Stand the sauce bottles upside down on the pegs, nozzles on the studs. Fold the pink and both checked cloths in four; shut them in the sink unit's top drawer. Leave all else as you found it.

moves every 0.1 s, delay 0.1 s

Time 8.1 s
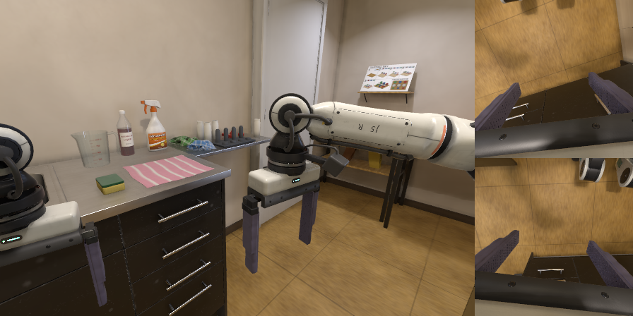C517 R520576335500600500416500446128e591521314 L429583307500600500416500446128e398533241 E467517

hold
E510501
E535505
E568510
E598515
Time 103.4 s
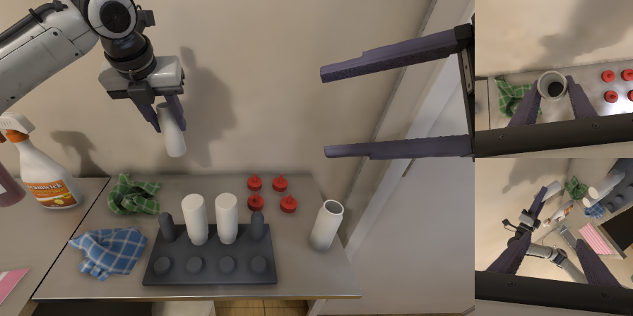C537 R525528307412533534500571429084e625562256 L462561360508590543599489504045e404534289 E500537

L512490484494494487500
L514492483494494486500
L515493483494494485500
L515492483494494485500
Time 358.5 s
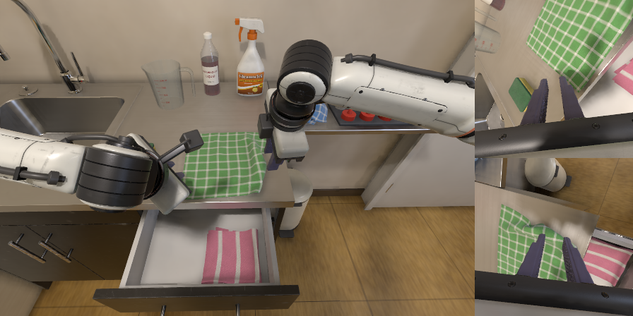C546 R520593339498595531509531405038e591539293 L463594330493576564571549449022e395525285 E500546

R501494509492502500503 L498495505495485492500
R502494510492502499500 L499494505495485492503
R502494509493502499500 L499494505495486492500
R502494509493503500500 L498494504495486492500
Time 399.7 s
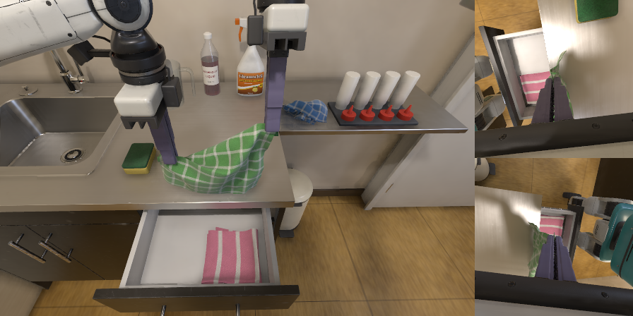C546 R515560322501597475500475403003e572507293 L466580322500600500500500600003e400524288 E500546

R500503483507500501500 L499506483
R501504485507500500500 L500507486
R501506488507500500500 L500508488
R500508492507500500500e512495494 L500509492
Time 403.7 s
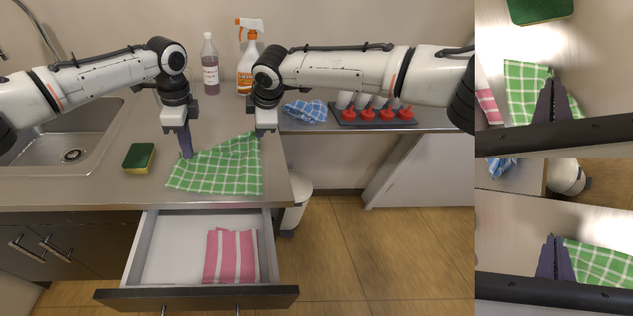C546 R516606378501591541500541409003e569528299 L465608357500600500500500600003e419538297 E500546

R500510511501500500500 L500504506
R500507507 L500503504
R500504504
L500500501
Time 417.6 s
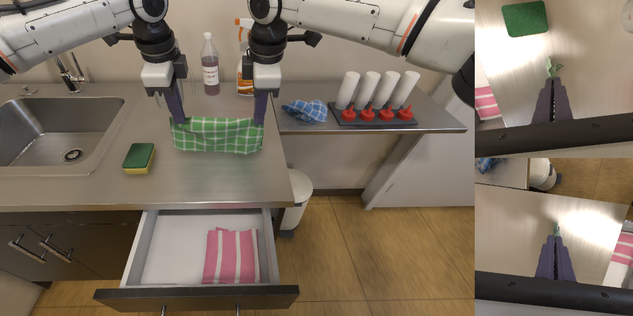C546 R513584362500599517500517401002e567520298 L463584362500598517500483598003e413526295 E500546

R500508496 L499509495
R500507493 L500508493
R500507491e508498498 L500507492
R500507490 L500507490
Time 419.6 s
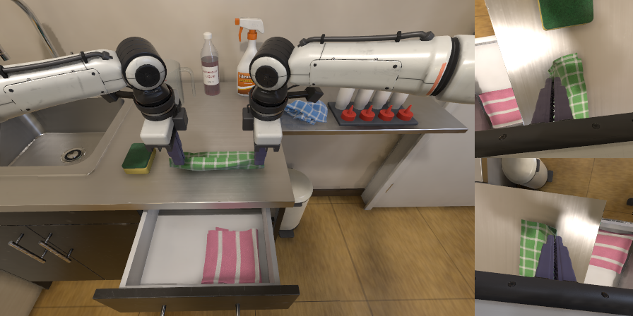C546 R513601342500598517500517402002e579523296 L463601342500598517500483598003e400534289 E500546

R500507491498500500500e502503500 L500508492498500500500
R500507492498500500500 L500508492498500500500
R500508493498500500500 L500507492498500500500
R500508493498500500500 L500507493498500500500
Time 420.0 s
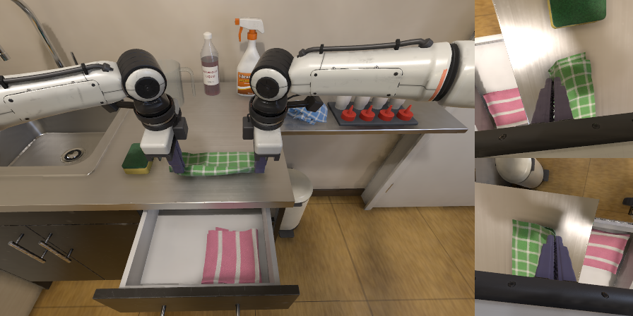C546 R513604338500599515500515401002e580524296 L463605338500599515500485599003e399536288 E500546

R500507493498500500500 L500507493498500500500e498499499
R500507493498500500500 L500507493498500500500
R500507493498500500500 L500506493498500500500
R500507493498500500500 L500507493497500500500
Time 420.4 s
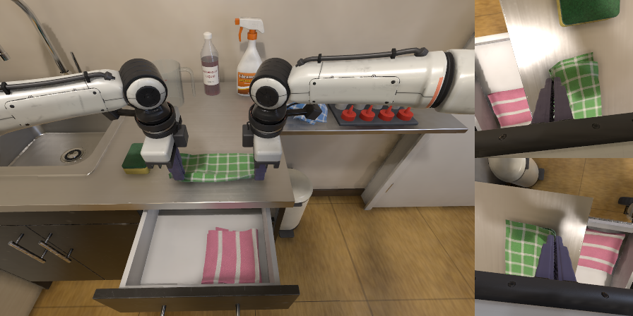C546 R513608335500599512500512401002e580526296 L463608335500599512500488599003e398536288 E500546

R500506494498500500500 L500506494
R500505495498500500500 L500505495499500500500
R500503497 L500504497499500500500
R500501498 L500502498
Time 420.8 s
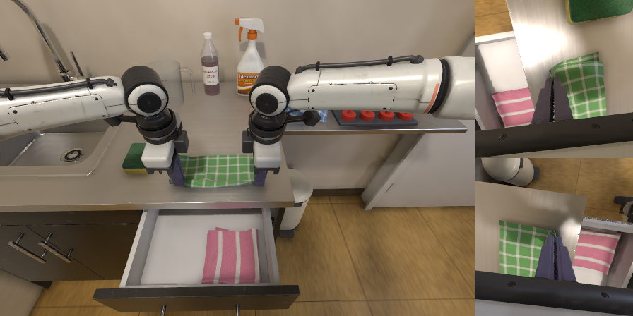C546 R513610333500600509500509400002e580527296 L463610333500600509500491600003e398537288 E500546

R500501499
L500500500
hold
hold
hold
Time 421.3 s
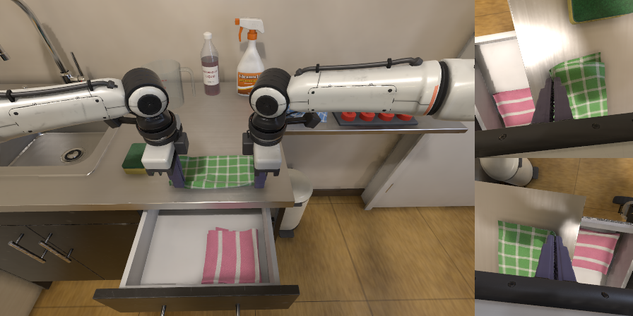C546 R513610332500600509500509400002e580527296 L463610333500600509500491600003e398537288 E500546

hold
R500500500500500500510 L500500500500500500510
R500500500500500500506 L500500500500500500506
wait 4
R500500500500500500508 L500500500500500500508
hold
hold
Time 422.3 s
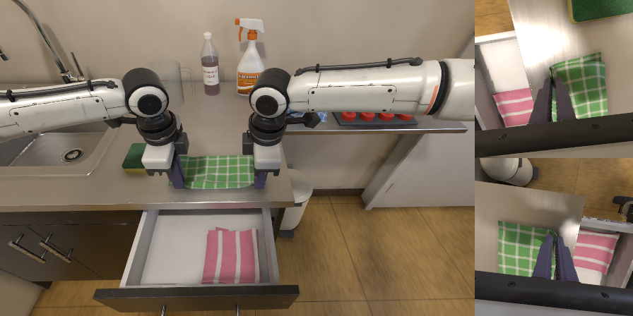C546 R513610332500600509500509400007e580527296 L463610333500600509500491600008e398537288 E500546

hold
hold
hold
R500499500500500500507 L500500500500500500507
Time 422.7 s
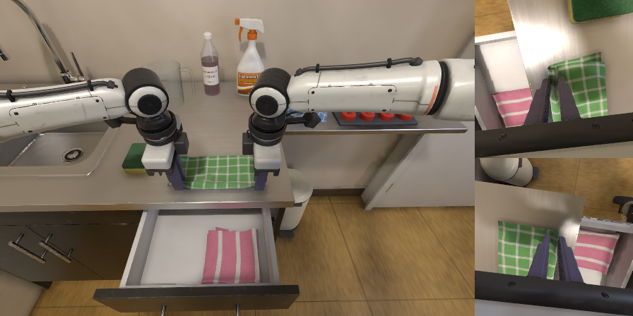C546 R513610332500600509500509400015e580527296 L463610333500600509500491600016e398537288 E500546

hold
R500499499500500500507 L500499499500500500507
R500499499 L500498499
R500498499500500500503 L499497499500500500503
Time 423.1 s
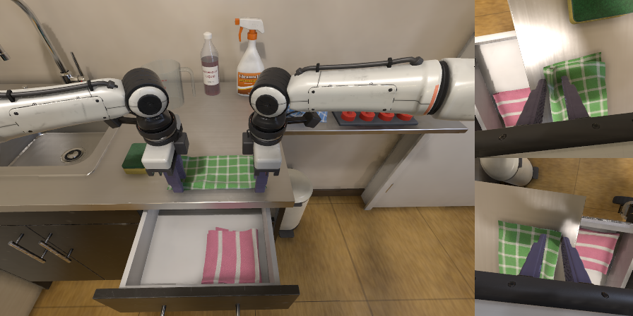C546 R513610332500600509500509400029e580527296 L463610332500600509500491600030e398537288 E500546

R500495499 L499495498499500500500
R501493499499501500500 L500492498
R501490500 L501489500499500500500
R501487500499500500500 L501486500
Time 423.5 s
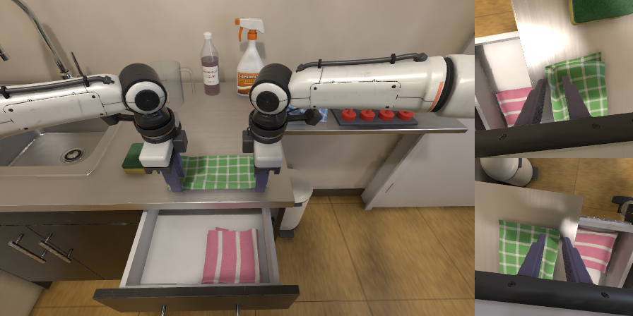C546 R513608332500600508500508400032e581526296 L463607332500600508500492600033e398536288 E500546

R501484500 L501483500499500500500
R502483501499499500503 L501483501498501501500
R504484503499498499500 L502486502498503501500
R507486506500496499500 L503488502499506500503
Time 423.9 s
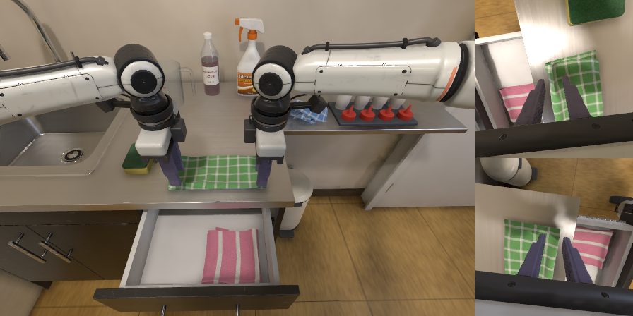C546 R514601332500600507501507400032e582523296 L463600332500600506501494600033e400533289 E500546

R512487509501493498500e505492497 L504492503499509500500
R516489512503490498500e508491496 L505495504499511500504
R519491514504488498500 L506497505499513500500
R521492516505486497500 L506499506499514501500
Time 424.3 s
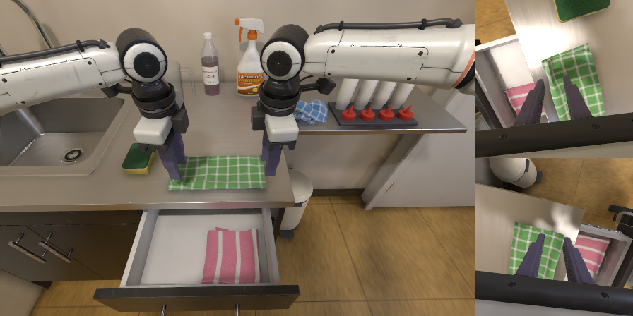C546 R520595337502600510513510401035e585520294 L465597334501600504516496599037e402532290 E500546

R522493517505486497500 L507500506499515501500
R522493517505486497500 L507499505499515500503
R522492517505486497500 L506499505499515500500
R522492517506486497500 L506499506499515501500
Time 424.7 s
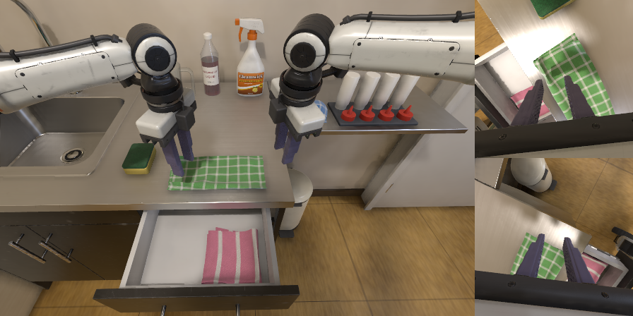C546 R531592345503598519537516409035e591519291 L468597336501600502540498591040e406532292 E500546

R522493517506486498500 L507499506499515501500
R523493517505486497500 L507499506499515500500e508497503
R522492517505486497500 L506501505499515500500e508497503
R521493518505486497500 L506502505500515500504
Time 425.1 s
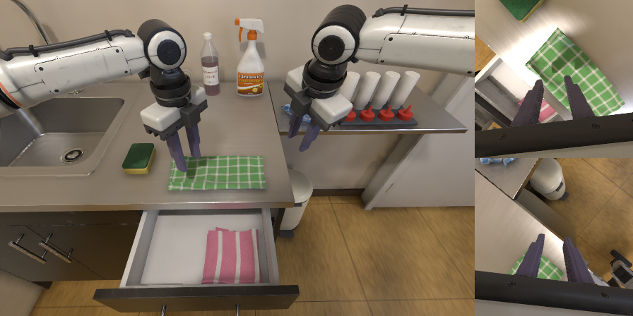C546 R540589351502596526555521419035e598519287 L471597339500600500558500581040e410532294 E500546

R520496518505486496500e510498493 L508503504500515500500
R518498519506486495500 L509503504500516500505
R517500521506486494500 L508505504500516500500
R516503522506487494500 L508506504500516500500
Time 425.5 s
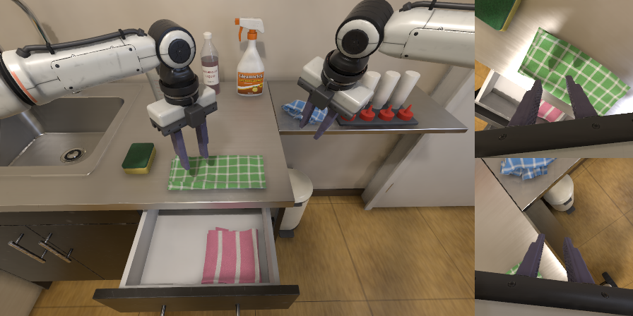C546 R548587360502594534572523435035e602519285 L474597340500600500576500565045e415532296 E500546

R515505522506487494500 L509506503500516500500
R515505522506487493500 L509505503500515500500
R515505523506487493500 L509505504501515500503
R514505523506487493500 L509505504501516500500
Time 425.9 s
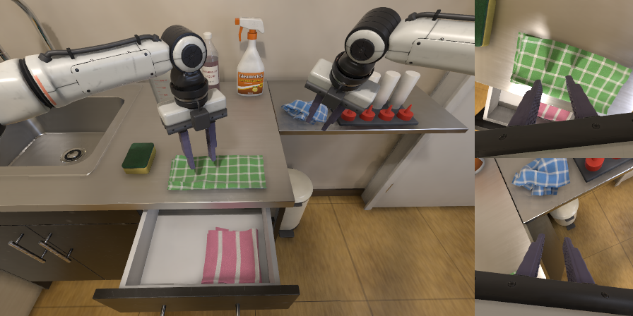C546 R556589371503590544588519455035e603522285 L479600342500600500591500542048e419534297 E500546

R514506523506487493500 L508506503500516500500
R514505523506487493500 L509506503500516500500
R514504523506488493500e500504501 L509506503500516500500e509500502
R514505522506488493500e500504501 L508505503500515500500e509499502
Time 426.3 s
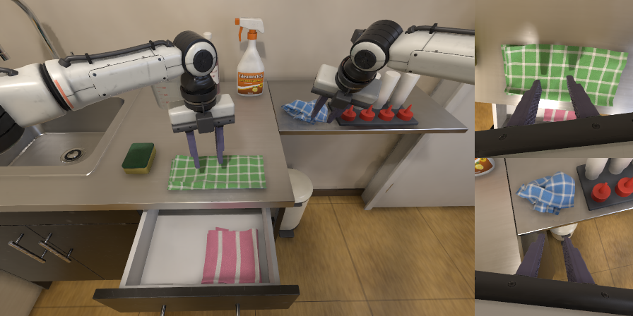C546 R561591380503586551595513473035e603525285 L482603343500600500598500521048e423535298 E500546

R513505522506487493500e500505501 L507504503500513500503
R513505521506488494500 L506504503500510500500
R510503518505490495500 L504502502500507499500
R508502515504492495500 L502501501500504499500
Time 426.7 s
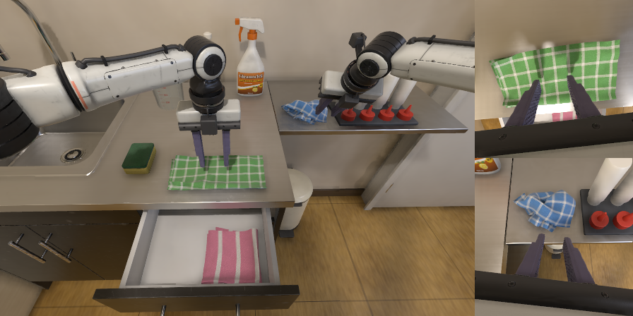C546 R568594390501581559600503493035e603527286 L485605345500600499600500502051e426536299 E500546

R505501511503494497500
R503501506502496498500
R502501502
hold
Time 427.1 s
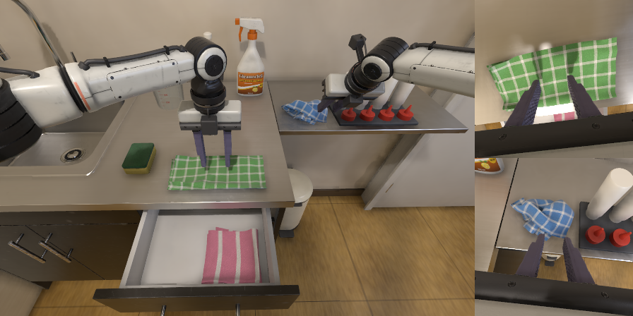C546 R569594393500579561600500500035e603529286 L485605345500600500600500500051e426536299 E500546

L500500500
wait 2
L500501500
L500503500
L499507499
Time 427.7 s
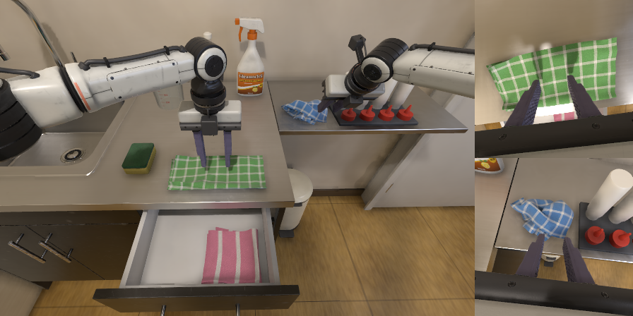C546 R569594393500579561600500500035e603529286 L485606345500600500600500500051e426536299 E500546

L498509499501500501500
L498510499
L499510499
L499508500
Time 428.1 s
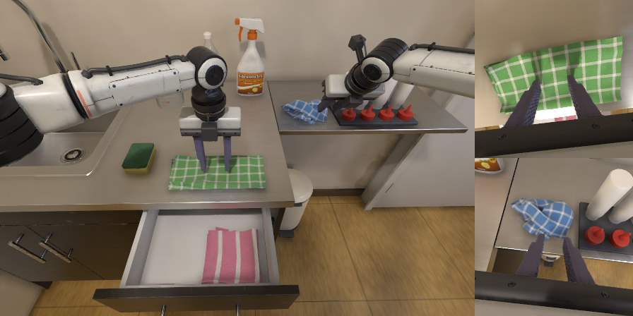C546 R569594393500579561600500500035e603529286 L485610344500600500600500500051e425538298 E500546

L499504500500501500500
hold
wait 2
L500501500
L500502500
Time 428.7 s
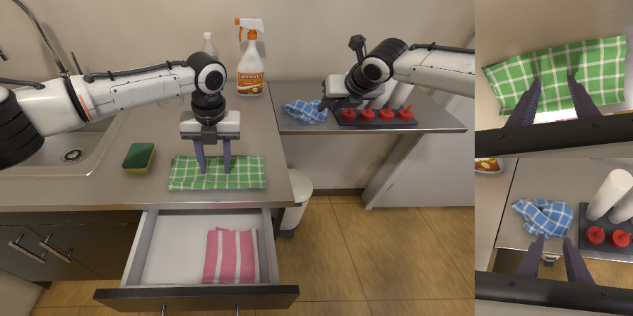C546 R569594393500579561600500500035e603529286 L485611344500600500600500500051e425539298 E500546

L500502500
L500502500
hold
L500501500
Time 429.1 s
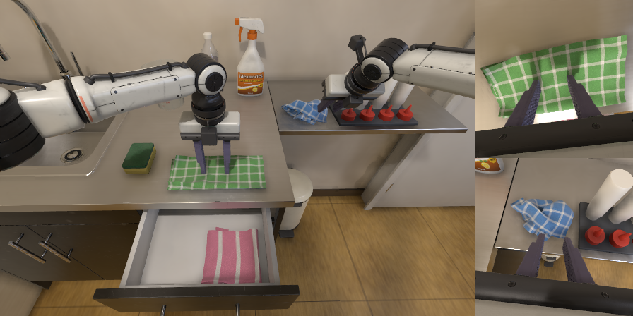C546 R569594393500579561600500500035e603529286 L484611344500600500600500500051e425539298 E500546

L500501500500500500493
hold
hold
hold
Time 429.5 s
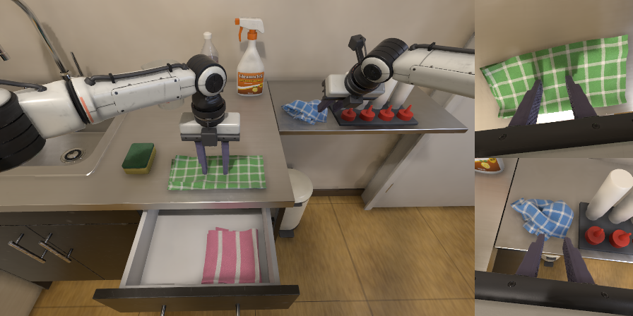C546 R569594393500579561600500500035e603529286 L484612344499600500600501500044e425539298 E500546

L500501500500500500494
hold
hold
L500501500
L500502500500500500494
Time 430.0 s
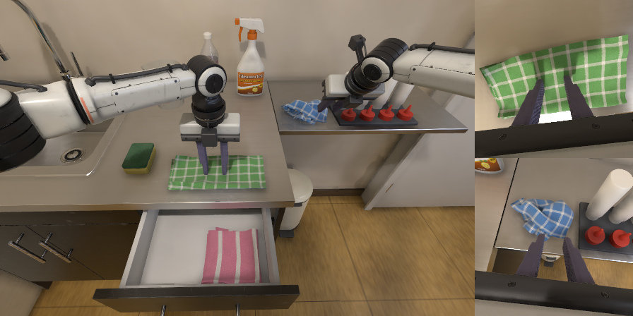C546 R569594393500579561600500500035e603529286 L484612344499600500600501500038e425540298 E500546

hold
hold
L500501500
L500503500
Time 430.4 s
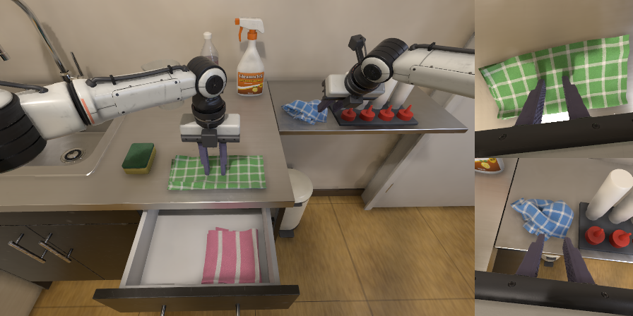C546 R569594393500579561600500500035e603529286 L484613344500600500600500500032e425540298 E500546

hold
L500502500
L500503501
L500504500
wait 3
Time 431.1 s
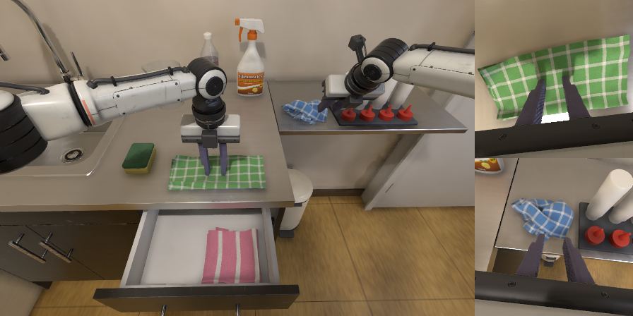C546 R569594393500579561600500500035e603529286 L485613345500600501600500499032e425540299 E500546

L500504500500500500494
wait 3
L500505500
L499505500500500500497
L499504500
